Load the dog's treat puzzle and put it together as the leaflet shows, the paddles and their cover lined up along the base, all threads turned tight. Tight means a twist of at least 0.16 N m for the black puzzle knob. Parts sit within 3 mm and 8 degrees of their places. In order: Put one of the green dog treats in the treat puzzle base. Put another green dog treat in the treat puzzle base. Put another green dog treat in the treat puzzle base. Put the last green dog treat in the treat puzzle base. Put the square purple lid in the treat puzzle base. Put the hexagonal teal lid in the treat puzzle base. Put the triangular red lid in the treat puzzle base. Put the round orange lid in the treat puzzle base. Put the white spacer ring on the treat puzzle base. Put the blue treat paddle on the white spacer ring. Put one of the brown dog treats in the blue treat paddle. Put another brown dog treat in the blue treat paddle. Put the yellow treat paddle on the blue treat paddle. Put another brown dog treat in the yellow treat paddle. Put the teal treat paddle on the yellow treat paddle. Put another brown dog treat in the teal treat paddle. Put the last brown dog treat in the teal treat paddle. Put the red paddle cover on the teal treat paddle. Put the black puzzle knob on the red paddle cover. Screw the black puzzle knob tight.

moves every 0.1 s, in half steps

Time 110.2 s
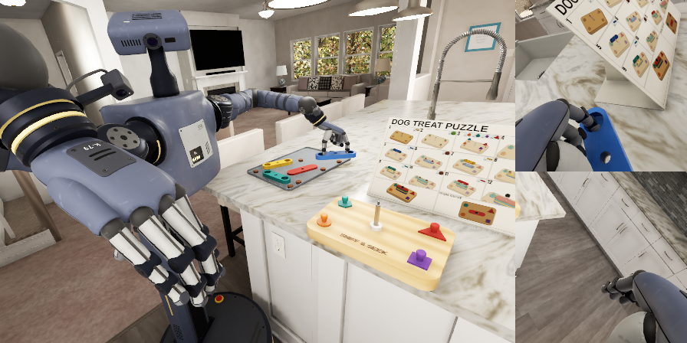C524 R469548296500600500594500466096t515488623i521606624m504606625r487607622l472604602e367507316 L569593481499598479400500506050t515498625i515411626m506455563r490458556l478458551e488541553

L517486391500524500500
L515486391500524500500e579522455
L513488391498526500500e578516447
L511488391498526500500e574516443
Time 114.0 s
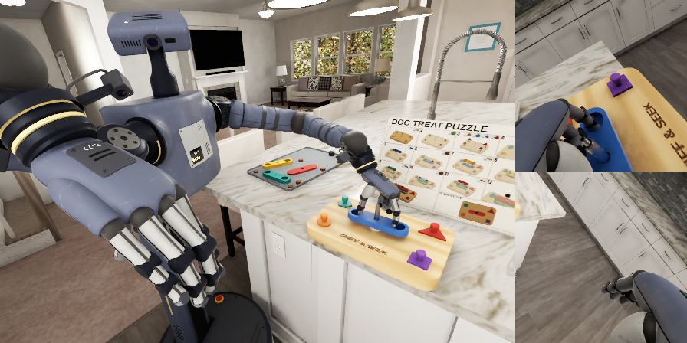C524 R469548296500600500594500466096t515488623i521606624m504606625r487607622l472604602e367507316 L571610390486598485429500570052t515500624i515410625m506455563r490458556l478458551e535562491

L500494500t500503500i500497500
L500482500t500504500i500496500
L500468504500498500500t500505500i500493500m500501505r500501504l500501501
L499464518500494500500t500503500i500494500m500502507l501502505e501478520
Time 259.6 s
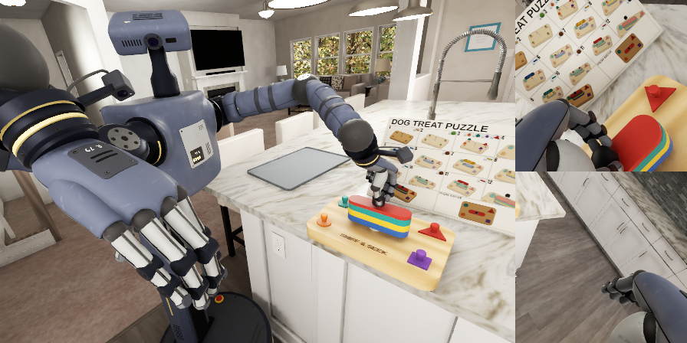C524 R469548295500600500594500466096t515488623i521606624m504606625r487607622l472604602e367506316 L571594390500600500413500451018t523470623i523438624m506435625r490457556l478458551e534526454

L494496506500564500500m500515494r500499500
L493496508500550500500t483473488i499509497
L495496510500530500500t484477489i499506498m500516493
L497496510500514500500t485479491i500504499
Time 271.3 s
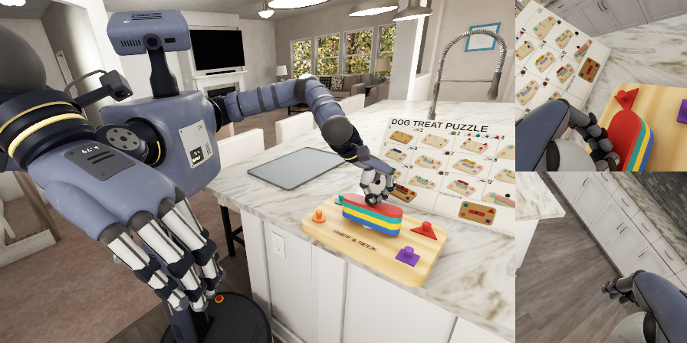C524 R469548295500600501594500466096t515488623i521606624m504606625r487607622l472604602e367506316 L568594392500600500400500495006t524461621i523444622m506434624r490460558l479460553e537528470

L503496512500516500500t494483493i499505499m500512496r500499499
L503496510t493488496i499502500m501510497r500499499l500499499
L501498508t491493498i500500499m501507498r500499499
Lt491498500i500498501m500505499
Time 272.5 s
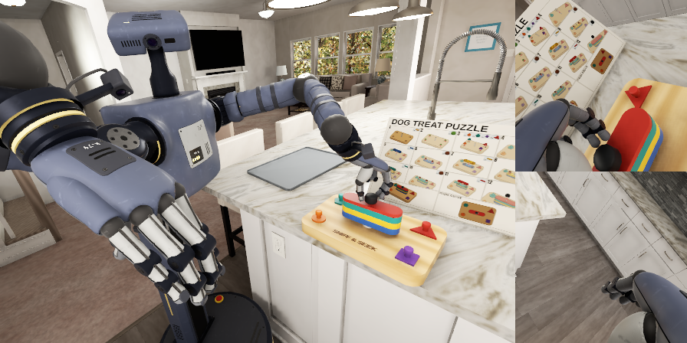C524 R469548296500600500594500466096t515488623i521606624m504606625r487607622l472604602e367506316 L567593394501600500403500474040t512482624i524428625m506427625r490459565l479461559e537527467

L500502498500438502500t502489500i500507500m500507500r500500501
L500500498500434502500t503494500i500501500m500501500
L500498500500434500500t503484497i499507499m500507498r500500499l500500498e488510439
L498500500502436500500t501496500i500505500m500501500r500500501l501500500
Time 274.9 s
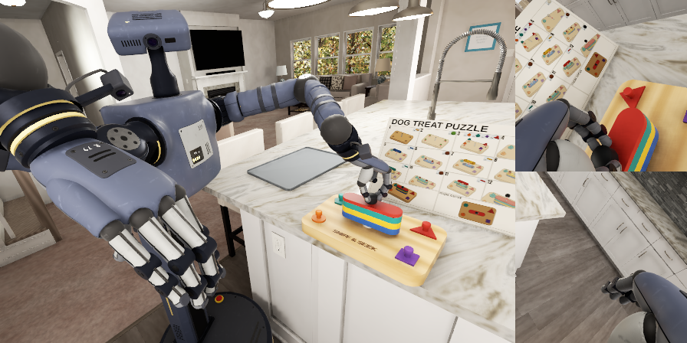C524 R469548295500600500594500466096t515488623i521606624m504606625r487607622l472604602e367506316 L567593393500600500401500485019t521469623i523437624m505433624r490458556l478458551e537528469

L500498506t486472487i499510496
R500498504
Lt492485495i499505499m501509497
L501496510t499499500i499500500m500501500
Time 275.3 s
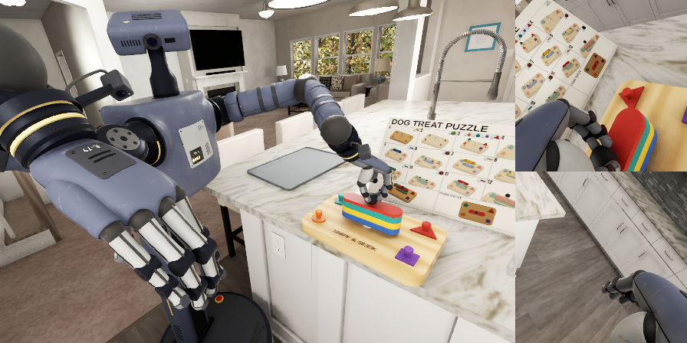C524 R469548295500600500594500466096t515488623i521606624m504606625r487607622l472604602e367506316 L567593393500600500401500485019t520469623i523438624m505433624r490457556l478458550e537528469

Lt500501500i500498500m500499500
R498498504 L499496508t499502500i500497500m500497500
L500490506t498503500i500497500m500496500
L500478504t497508500i500493500m500494500r500501502l500501501
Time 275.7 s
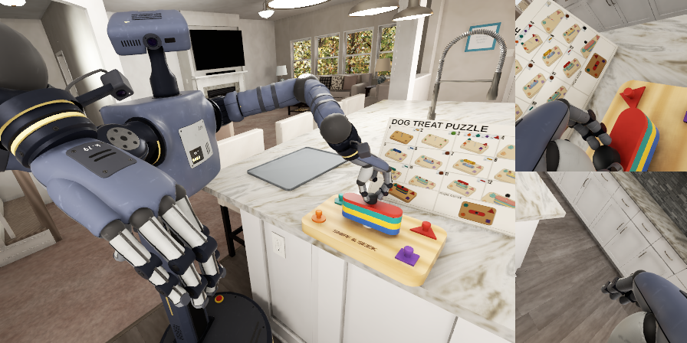C524 R469548296500600500594500466096t515488623i521606624m504606625r487607622l472604602e367506316 L567592394500600500401500486026t522473624i524434624m505430625r490457556l478458550e537527470

L497468512t495508500i500492500r500502503l501503503
L488464527t495507500i500493501m501498500r500502507l500501504e496472528
L481458543t496506501i500493501m501496501l500501503
L476450559r500500503l500500506
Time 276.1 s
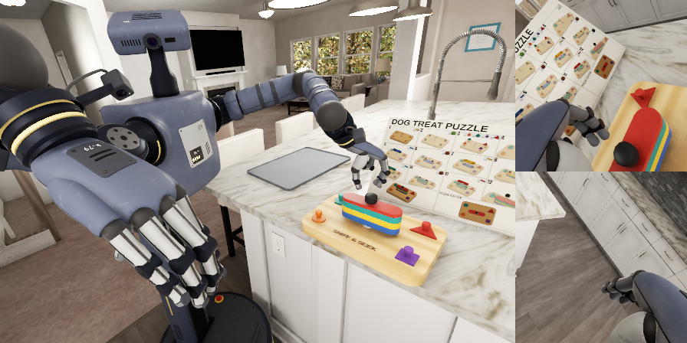C524 R469548295500600500594500466096t515488623i521606624m504606625r487607622l472604602e367506316 L565584399500600500401500486041t516481624i524425625m506425625r490459562l478460554e536522476

L472444566r500500502
L469440570t499501500m500499500r500500502
L472442566
L476450557r500500502e480474559
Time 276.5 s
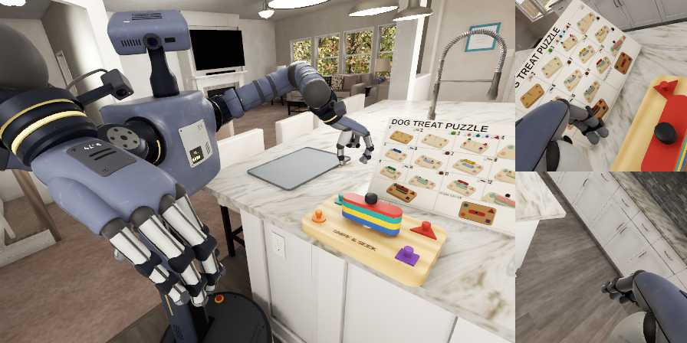C524 R469548296500600500594500466096t515488623i521606624m504606625r487607622l472604602e367506316 L559572414501600499401501486046t515484624i524423625m506422626r490459564l478461559e533516491

L481460547e481478547
L486470535e486486535
L491482521
L497492508
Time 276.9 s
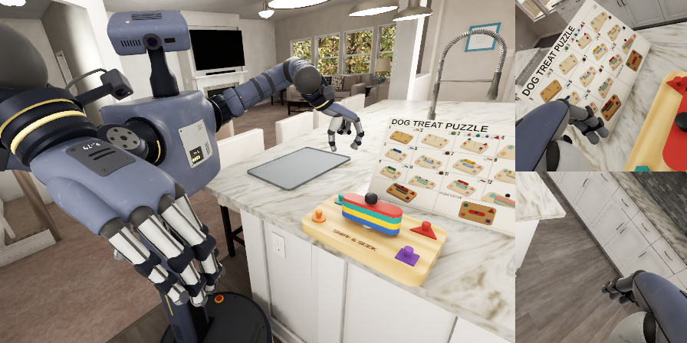C524 R469548296500600500594500466096t515488623i521606624m504606625r487607622l472604602e367506316 L556565421500600500401500486046t515484624i524423625m506422625r490459566l478460559e530513499

hold
hold
hold
hold
hold
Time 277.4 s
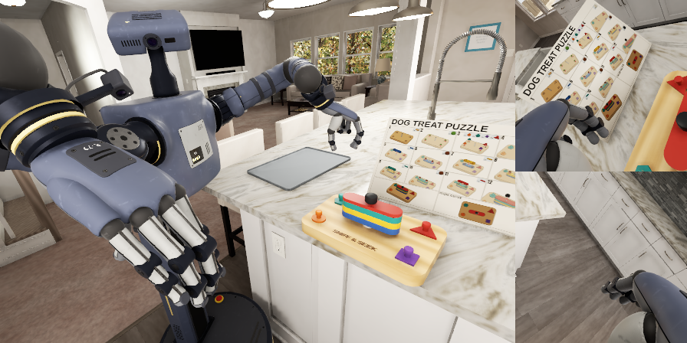C524 R469548296500600500594500466096t515488623i521606624m504606625r487607622l472604602e367506316 L556565422500600500401500486046t515484624i524423625m506422625r490459566l478460559e530513499

L498502502
hold
hold
hold
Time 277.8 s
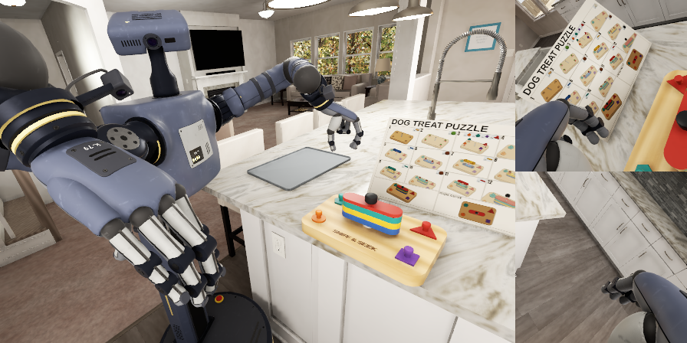C524 R469548296500600500594500466096t515488623i521606624m504606625r487607622l472604602e367506316 L555565422500600500401500486046t515484624i524423625m506422625r490459566l478460559e530513499

hold
hold
hold
hold
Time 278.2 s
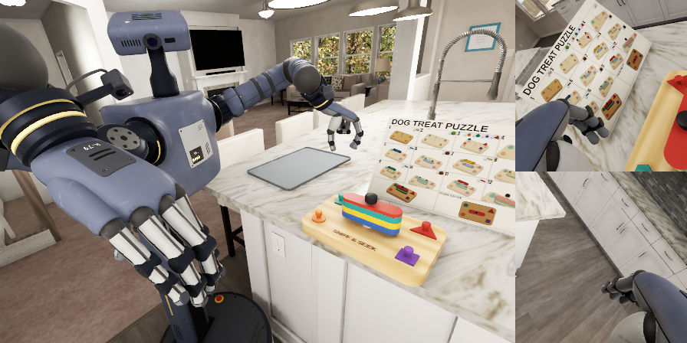C524 R469548296500600500594500466096t515488623i521606624m504606625r487607622l472604602e367506316 L555565422500600500401500486046t515484624i524423625m506422625r490459566l478460559e530513499

hold
hold
hold
hold
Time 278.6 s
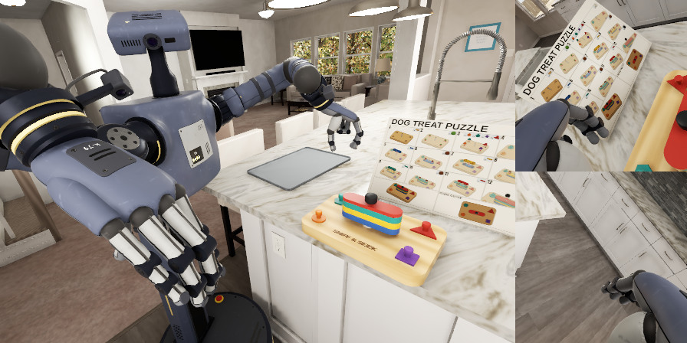C524 R469548296500600500594500466096t515488623i521606624m504606625r487607622l472604602e367506316 L555565422500600500401500486046t515484624i524423625m506422625r490459566l478460559e530513499

done
